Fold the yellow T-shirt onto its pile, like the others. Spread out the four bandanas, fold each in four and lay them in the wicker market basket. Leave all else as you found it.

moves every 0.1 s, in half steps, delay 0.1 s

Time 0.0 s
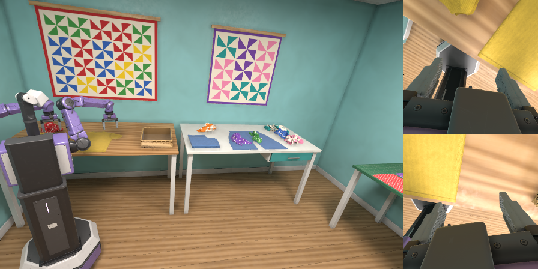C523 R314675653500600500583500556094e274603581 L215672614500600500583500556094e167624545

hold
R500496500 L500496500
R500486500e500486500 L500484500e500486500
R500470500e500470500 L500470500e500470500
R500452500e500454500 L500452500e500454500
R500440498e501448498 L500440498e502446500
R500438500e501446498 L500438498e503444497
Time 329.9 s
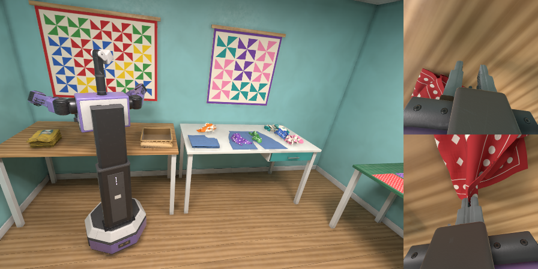C523 R297692708500600500400500491002e370592713 L237695677500600499436501577027e210605607

R564496515504462501500 L539522550502484501500
R564500515509464502500 L542524551502484501500
R564504515509464504500 L546526552500484500500
R561508513512464505500 L551530553500482500500
R561510513512464505500 L555534552500482500500
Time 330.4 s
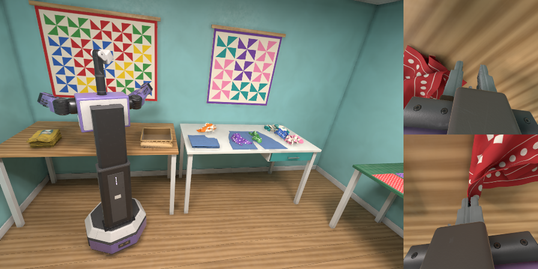C523 R310692711498600504406499465002e381590712 L245699687500600500428500569027e216609616

R559512512512464505500 L556538552502484500500
R554514511510466506500 L556538550502486500500
R548516509509470504500 L550534543502486500500
R539516507507476502500 L542528537502488500500
R528512505507482502500 L532522527
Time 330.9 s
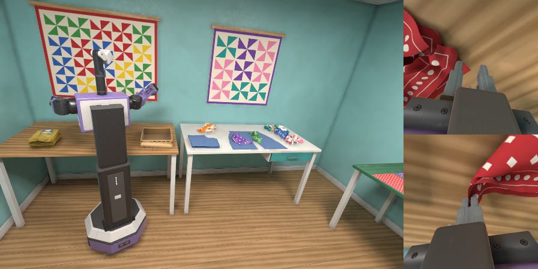C523 R323695714491599511420499440002e396590709 L258708699500600500419500559027e230618629

R519508503504488501500 L523518519500494500500
R511504501 L513510511
hold
hold
R500500500
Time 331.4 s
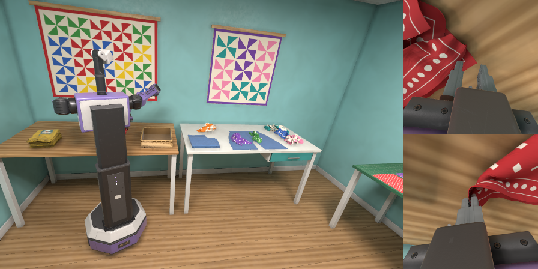C523 R327697715489599513424500435002e399591709 L262711702500600499417501556027e234620631

hold
L500500500
L500508500
L500518500499500496500
R500500500500498502500 L498524500497500495500
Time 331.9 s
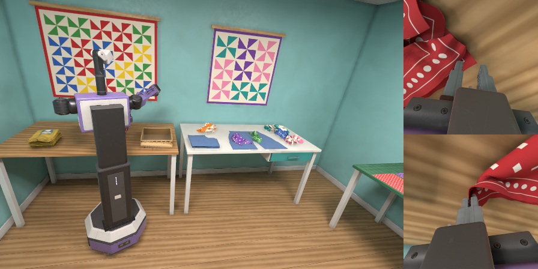C523 R327697715489599513424500435002e399591709 L262712702500600500417500556027e234620631

L498524500497500495500
L498522500497500495500
L500516500
hold
L500504500
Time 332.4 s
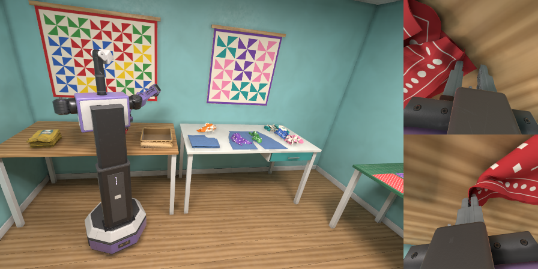C523 R327697715488598513425500434002e399591708 L262716702504600497417505556027e237624632

hold
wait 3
L500502500
L500504500
L500506500
L500506500
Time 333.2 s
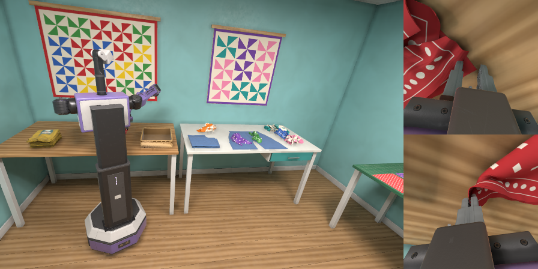C523 R327697715488598513425500434002e399591708 L262717702504600497417505556027e237625632

L502506500
L501506498
hold
L500506500500502500496
L501506498
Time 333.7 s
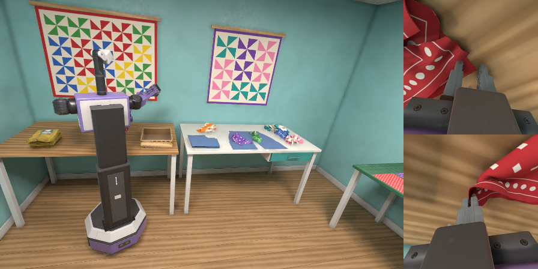C523 R327697715488598513425500434002e399591708 L262718702504600497417505556023e238625632

L501506498500500498494
L503506497
L503506497498500499497
L505504497497500497500
L505506495497500497493
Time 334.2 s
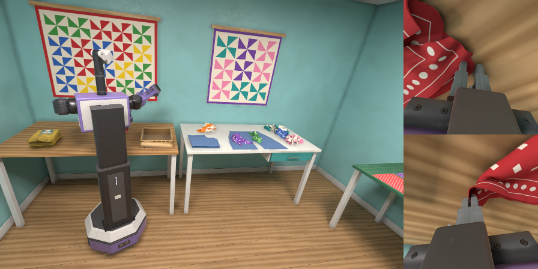C523 R327697715488598513425500434002e399591708 L262717702505600496418506556015e238625632

L509504494497500495493
L508506492497500495495
L509504494
hold
L503506497
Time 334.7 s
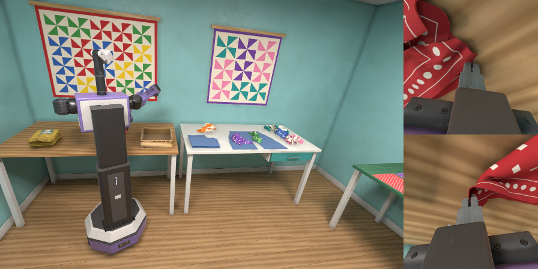C523 R327697715488598513425500434002e399591708 L264717701508599494418510556001e238626632

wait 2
R500500502500498500500 L501498498502502500500
R503500503502492500500 L499486496504504499500
R506498507502486501500 L499472494508508498500
R506496507503482503500 L497456495510512498500
R508492508503476505500 L497442495512516499500
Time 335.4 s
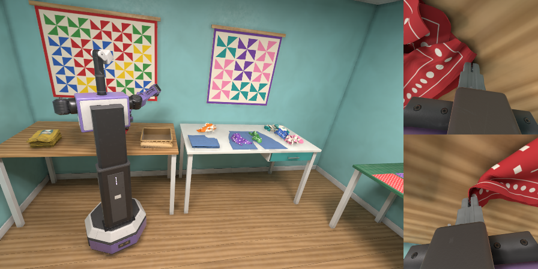C523 R327696716487598513429500429002e401591708 L264713700509600498420509560001e233623630

R509488510506472507500 L496432493514520498500
R507482513506466507500 L496422493514522497500
R503478512504460507500 L494416491513522495500
R500468508503458505500 L493414489511522493500
R500460506501456504500 L493416489509520494500
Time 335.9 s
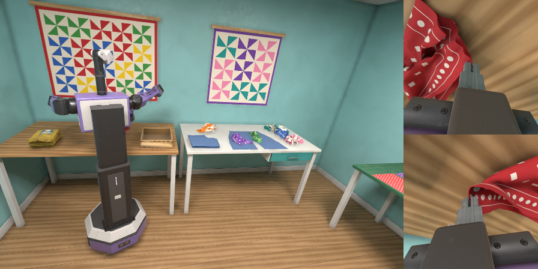C523 R329693718479597512448500415002e407590705 L263698699511599506430504571001e225615625

R499448504501456504500 L495418489507520494500
R501440504501456504500 L496420491507518494500
R499432504501456504500 L496424491506520492500
R499428502501456504500 L496424491506520492500
R499424502499456504500 L494426491506520492500
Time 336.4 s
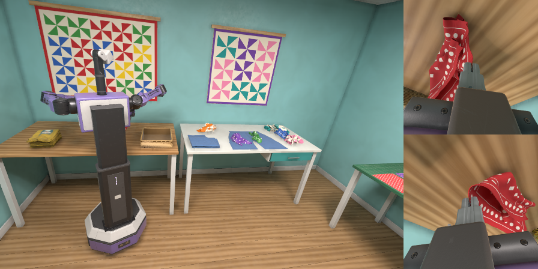C523 R329681719473596506478500402002e415588700 L262681697517598510441502581001e218606619

R499422502501456504500 L493428489507518494500
R497422505501456504500 L493428487507518494500
R497424505500456502500 L491426488507518494500
R495426505503456503500 L486426487507520496500
R491428506507456502500 L482426486508518500500
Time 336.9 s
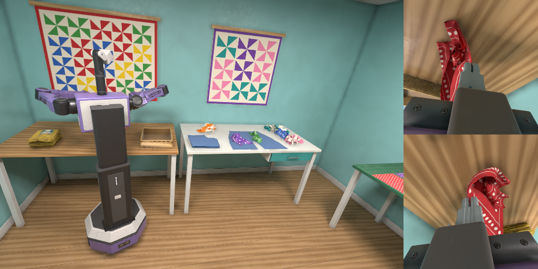C523 R328664720470595496511500401002e420587695 L260664694523596512453500588001e213599612

R485432506511458503500 L476428486509518504500
R477432506515458502500 L471428483510518508500
R465432507515458502500 L463428483513518509500
R456432505515458502500 L458430480513518509500
R445432504515460502500 L451430479511516510500
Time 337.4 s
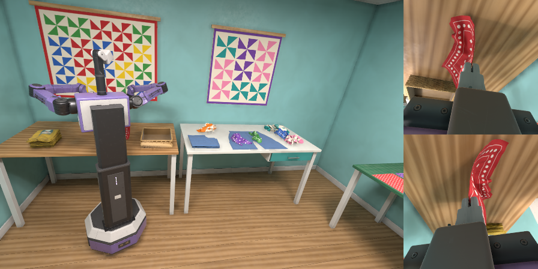C523 R324648721470595495543509410002e418582695 L254648691521596517466491594001e210591605

R436432502515460502500 L447430476510516508500
R428430500516460504500 L440430476511516510500
R421430499516458504500 L436432475511518510500
R417430498516460504500 L433432474511518510500
R413432497516460504500 L431434472510516508500
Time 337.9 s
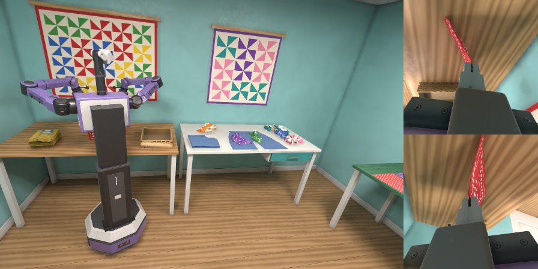C523 R309633722469595497568520429002e406571697 L241633686517596523480480596001e207585594

R409434498516462504500 L429436473510516508500
R411436498514462505500 L431440472510516508500
R419442498513466503500e425468498 L438446476510514508500
R432452499511472503500 L445454479508510506500
R446462499509480502500 L459466484505508505500
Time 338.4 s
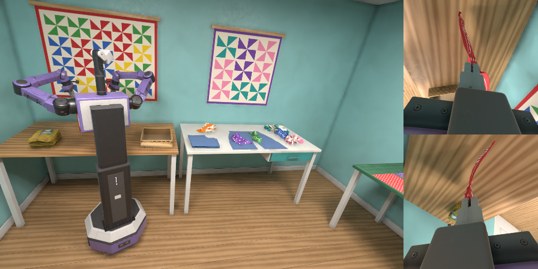C523 R288618721468595498585528456002e386561698 L225619679515594530493471595001e205582581

R461474500505486503500 L470474487503506503500
R478484502502492501500 L484486494
L494494500500502502500
R500498500
hold
